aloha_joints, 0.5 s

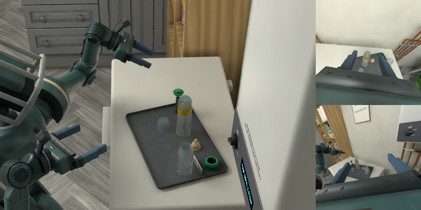R joints 76 48 -10 133 -91 71 24, 344 -121 492, 59 81 -7, 81 -58 12, 110. L joints 9 66 53 133 71 -101 -157, 361 452 353, 87 14 -47, 14 -99 -3, 64. Torso joints 367. Base. Camera 731 -1029 1443, -17 74 -65, 97 23 1
[0.159, 1.149, 0.926, 2.313, 1.231, -1.761, -2.740, 0.58, 1.326, 0.845, -0.181, 2.319, -1.585, 1.239, 0.417, 1.00, 0.367, 0.000, 0.000, 0.000]

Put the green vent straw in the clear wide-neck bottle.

[-0.043, 1.346, 0.681, 2.035, 1.115, -1.716, -2.438, 0.36, 1.327, 0.845, -0.181, 2.318, -1.586, 1.239, 0.417, 1.00, 0.367, 0.000, 0.000, 0.000]
